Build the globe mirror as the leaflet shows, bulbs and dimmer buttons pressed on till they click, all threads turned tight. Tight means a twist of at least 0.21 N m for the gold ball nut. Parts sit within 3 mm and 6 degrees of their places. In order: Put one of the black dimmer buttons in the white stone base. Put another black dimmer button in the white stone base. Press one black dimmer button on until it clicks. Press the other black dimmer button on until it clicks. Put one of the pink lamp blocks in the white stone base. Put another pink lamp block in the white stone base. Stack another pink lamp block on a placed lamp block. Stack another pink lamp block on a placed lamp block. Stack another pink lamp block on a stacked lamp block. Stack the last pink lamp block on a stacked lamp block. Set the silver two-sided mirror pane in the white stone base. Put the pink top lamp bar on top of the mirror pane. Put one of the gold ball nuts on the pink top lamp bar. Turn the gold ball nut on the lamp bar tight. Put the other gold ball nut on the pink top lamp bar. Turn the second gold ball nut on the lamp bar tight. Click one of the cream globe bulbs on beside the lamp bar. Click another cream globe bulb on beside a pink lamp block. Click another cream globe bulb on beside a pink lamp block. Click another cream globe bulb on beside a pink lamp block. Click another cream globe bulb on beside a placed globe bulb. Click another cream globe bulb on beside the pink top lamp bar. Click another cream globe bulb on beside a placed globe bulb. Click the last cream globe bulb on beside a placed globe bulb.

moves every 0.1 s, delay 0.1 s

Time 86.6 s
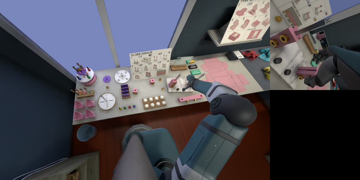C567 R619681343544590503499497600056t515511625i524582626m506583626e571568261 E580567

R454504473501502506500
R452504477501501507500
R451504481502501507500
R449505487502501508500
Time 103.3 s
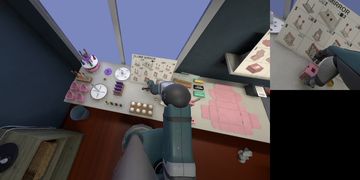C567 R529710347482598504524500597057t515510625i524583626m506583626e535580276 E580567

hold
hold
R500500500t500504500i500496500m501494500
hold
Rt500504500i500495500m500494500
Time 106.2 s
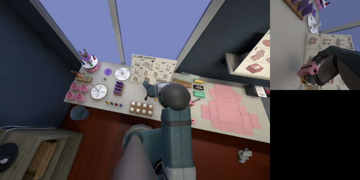C567 R529698345540587530440500580035t515519624i524570625m506569625e531570272 E580567

R531458496499508502500
R537458495499509502500
R539459495499510503500
R540459495499511503500
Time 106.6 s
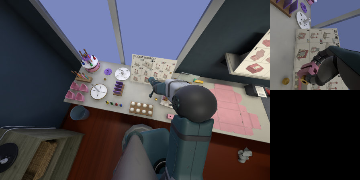C567 R541680343540588524449500586035t515519624i524570625m506569625e536556262 E580567

R540459495499511503500
R540460494498510502500
R540460493499510502500
R541461492499511503500
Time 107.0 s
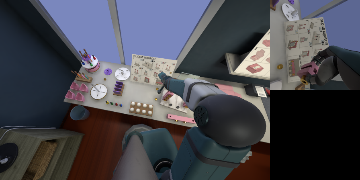C567 R558662341540590516464499593035t515519624i524570625m506569625e543545251 E580567

R543465488499512503500
R545469483499513503500
R546475477499513503500
R547481473500514503500
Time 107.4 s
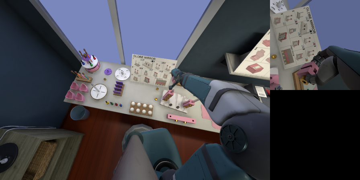C567 R578645334537593507484499599035t515519624i524570625m506569625e548536238 E580567

R547489469500515504500
R546495465499515504500
R545498463499515503500t500511499
R544499462500515503500
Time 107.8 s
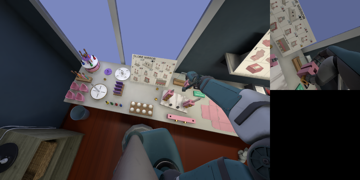C567 R597641320532595499506500600035t515519624i524570625m506569625e553534231 E580567

R543499463500515503500
R541500465500514503500
R533500472500511502500
R523499480500508501500
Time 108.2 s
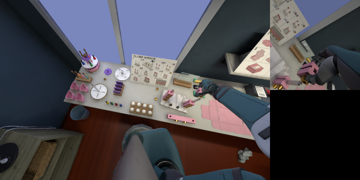C567 R614641306526596493528500596035t515519625i524569625m506569625e557533226 E580567

R512499489
R505500496500501500500
hold
hold
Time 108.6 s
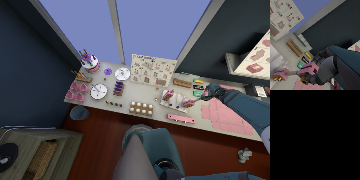C567 R619641302525596491533500595035t515519625i524569625m506569625e558532225 E580567

R490499502500500501500
R477499505501500503500
R465499508501499505500
R459499510501499506500
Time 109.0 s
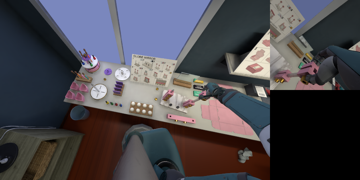C567 R614641303523597492532500595035t515519625i524569625m506569625e556532225 E580567

R465499508501499505500
R475500506500500504500
R486500504
R494500502500500501500
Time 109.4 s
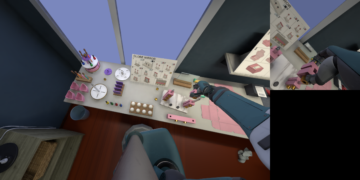C567 R600641306516599493531502595035t515519625i524569625m506569625e552530224 E580567

hold
hold
B500500499
B500500491
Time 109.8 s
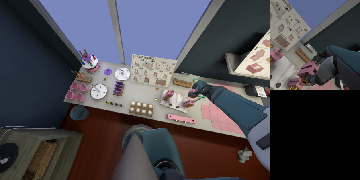C567 R598641307515599493531502595035t515519625i524569625m506569625e551530224 E580567

B500500476
R502500499 B500500458
B500500445
B500500437
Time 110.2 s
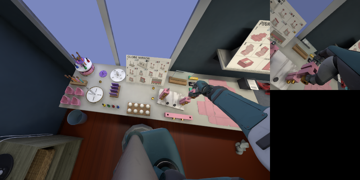C567 R599641306515599493531502595035t515519625i524569625m506569625e551530224 E580567

R500499499 B500500433
B500500435
B500500441
R500500500 B500500452
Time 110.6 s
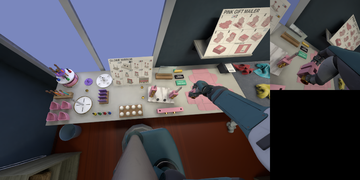C567 R598641306515599493531502595035t515519625i524569625m506569625e550530224 E580567

B500500467
R499500500 B500500484
R499499501 B506500497
R499499500 B520500501
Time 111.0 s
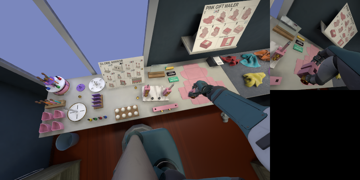C567 R598640307515599493531502595035t515519625i524569625m506569625e552530224 E580567

R502501500 B536500501
B544500500
B542500500
B531500500
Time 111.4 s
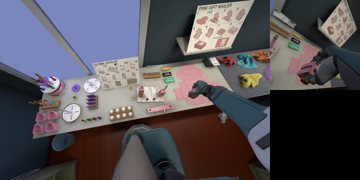C567 R598641306514599493531502595035t515519625i524569625m506569625e550530223 E580567

B515500501
B502500508
B498500522
R498499500 B499500540
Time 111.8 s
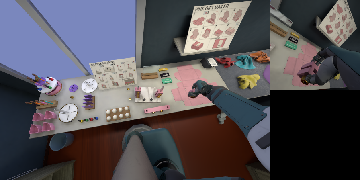C567 R598641307515599493531502595035t515519625i524569625m506569625e551530224 E580567

B500500554
B500500562
R499499500 B500500566
B500500565
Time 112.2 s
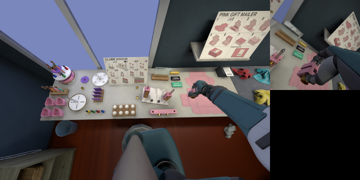C567 R598641307515599493531502595035t515519625i524569625m506569625e552530223 E580567

B500500559
B500500548
B500500534
R500500499 B500500518
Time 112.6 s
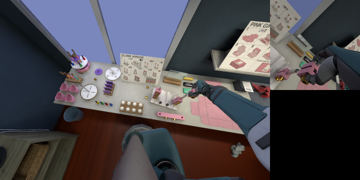C567 R598641307515599493531502595035t515519625i524569625m506569625e551530224 E580567

R501500499
hold
hold
hold
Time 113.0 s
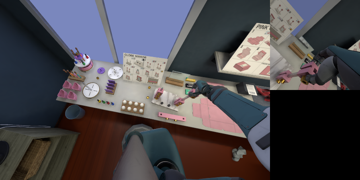C567 R598641307515599493531502595035t515519625i524569625m506569625e551530224 E580567

R500501500
R499508500
R499516501
R499518501
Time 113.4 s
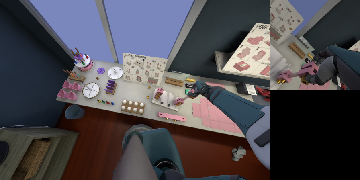C567 R598643307515599493531502595035t515519625i524569625m506569625e551531225 E580567

R500517500
R500515499
R500512499
R500507500
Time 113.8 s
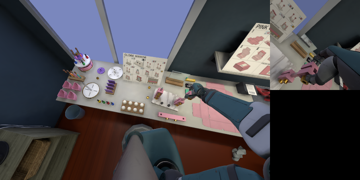C567 R598651307515599493531502595035t515519625i524569625m506569625e554533230 E580567

hold
hold
Rt501512498i499493499m501495499
R500501500
R500509500
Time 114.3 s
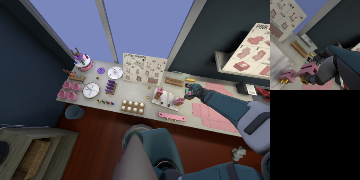C567 R598652307515599493531502595035t515519625i524569626m506569625e555534230 E580567

R500519500
R500528500
R500533500
R500534500
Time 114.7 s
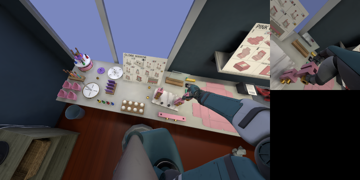C567 R598661307515599493531502595035t515519625i524569626m507569626e559539237 E580567

R501532500
R501524500
R501516500
R500508500
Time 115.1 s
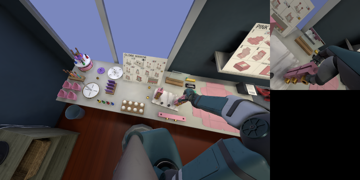C567 R598674307515599493531502595035t515519625i524569626m507569626e563545244 E580567

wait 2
Rt501509499i499496499m499497499
Rt500503500i500498500m500499500
Rt500499500i500501500m500501500
Rt500497500i500503500m501503500
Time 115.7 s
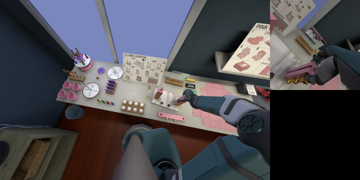C567 R598675307515599494531502595037t515517625i524569626m507569626e563545244 E580567

Rt500495500i500505500m500505500
Rt500490500i500514500m500513500
Rt500494500i500511500
Rt500499499m499507499
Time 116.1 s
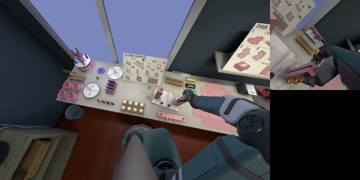C567 R598675307515599493531502595054t515510625i524579626m507579626e563545244 E580567

Ri500501499
Rt500502500
R500498500
R499488501
R496478503500499500500
